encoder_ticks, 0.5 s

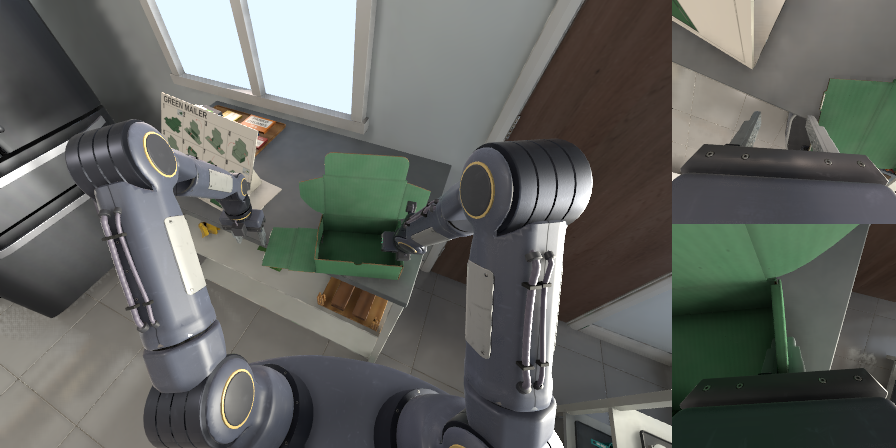R joints -32 49 -25 111 -54 7 64, 508 -106 23, 41 2 -91, 4 -100 0, 9. L joints 8 42 -13 94 -16 41 -3, 483 337 15, -1 0 -100, 5 -100 0, 65. Torso joints 578. Base. Head 8 52. Camera 48 12 705, 61 9 -79, 14 -99 0
1679,2606,1759,3315,1435,2123,2782,9,2136,2521,1896,3113,1868,2518,2017,65,578,0,0,2048,2140,2639

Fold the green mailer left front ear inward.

1672,2610,1750,3316,1434,2117,2786,0,2134,2519,1895,3115,1867,2518,2019,65,578,0,0,2048,2139,2638
